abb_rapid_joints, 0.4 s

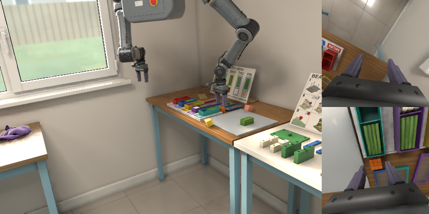R joints 20 43 -73 86 -43 -40 135, 283 -253 868, 0 -1 -100, 49 87 -1, 54. L joints -19 -9 26 111 -8 -90 -29, 285 360 993, 0 0 -100, 18 98 0, 66. Torso joints 720. Base. Camera -1297 -863 1400, 79 54 -30, 54 -84 -9
T_ROB_R: MoveAbsJ [20.4,43.4,-72.6,85.5,-43.2,-40.0,135.4], vmax, fine, tool0;
T_ROB_R: g_MoveTo 53.5;
T_ROB_L: MoveAbsJ [-18.7,-9.2,25.6,110.6,-8.0,-89.7,-29.3], vmax, fine, tool0;
T_ROB_L: g_MoveTo 66.4;
Set_torso [719.9];
Set_base [0.0,0.0,0.0];

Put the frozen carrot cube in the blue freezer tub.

T_ROB_R: MoveAbsJ [21.1,41.2,-75.3,80.4,-39.2,-37.4,132.4], vmax, fine, tool0;
T_ROB_R: g_MoveTo 30.5;
T_ROB_L: MoveAbsJ [-18.7,-9.2,25.6,110.7,-8.0,-89.8,-29.3], vmax, fine, tool0;
Set_base [0.3,0.0,0.0];
